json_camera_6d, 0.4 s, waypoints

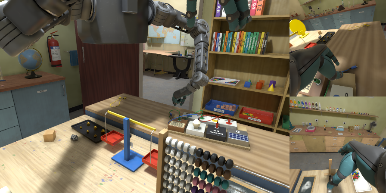R 129 -143 341, 37 78 51, 53 27 -81, 96, tips 15 -12 123, 21 106 124, 4 106 125, -13 107 122. L 216 48 1179, -2 80 60, 100 -2 6, 13, tips 15 -27 125, 15 -66 125, 6 -43 74, -10 -40 66. Base. Camera 539, 2 -94 -33
{"right": {"position": [0.129, -0.143, 0.341], "rotation": [0.765, -0.566, 0.307, 0.525, 0.272, -0.806], "gripper": 0.096, "thumb": [0.015, -0.012, 0.123], "index": [0.021, 0.106, 0.124], "middle": [0.004, 0.106, 0.125], "ring": [-0.013, 0.107, 0.122]}, "left": {"position": [0.216, 0.048, 1.179], "rotation": [-0.061, -0.598, 0.799, 0.998, -0.023, 0.059], "gripper": 0.013, "thumb": [0.015, -0.027, 0.125], "index": [0.015, -0.066, 0.125], "middle": [0.006, -0.043, 0.074], "ring": [-0.010, -0.040, 0.066]}, "base": [0.000, 0.000, 0.000]}

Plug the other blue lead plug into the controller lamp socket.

{"right": {"position": [0.129, -0.144, 0.340], "rotation": [0.765, -0.566, 0.307, 0.525, 0.272, -0.806], "gripper": 0.096, "thumb": [0.015, -0.012, 0.123], "index": [0.021, 0.106, 0.124], "middle": [0.004, 0.106, 0.125], "ring": [-0.013, 0.107, 0.122]}, "left": {"position": [0.192, 0.094, 1.228], "rotation": [-0.002, -0.819, 0.574, 1.000, 0.015, 0.026], "gripper": 0.013, "thumb": [0.015, -0.027, 0.124], "index": [0.015, -0.066, 0.125], "middle": [0.006, -0.043, 0.074], "ring": [-0.010, -0.041, 0.066]}, "base": [0.000, 0.000, 0.000]}
